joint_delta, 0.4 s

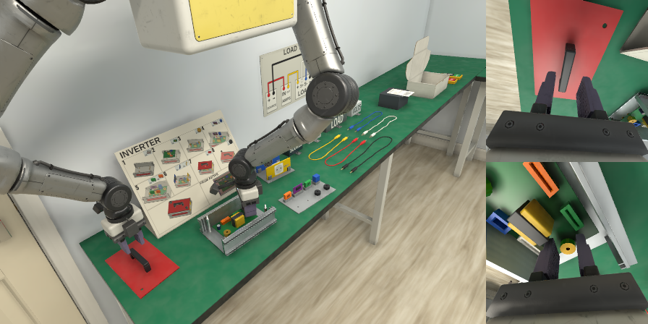R joints -38 -8 -19 86 -22 -54 144, 52 -61 41, 0 0 -100, 87 -49 0, 28. L joints 24 50 -103 99 19 -47 -91, 164 286 81, -1 0 -100, 7 -100 0, 34. Torso joints 682. Base. Camera -550 444 694, 66 -55 -52, -68 -72 -10

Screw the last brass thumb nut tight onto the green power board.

R567626327501548445193500 L500501500502500499500500
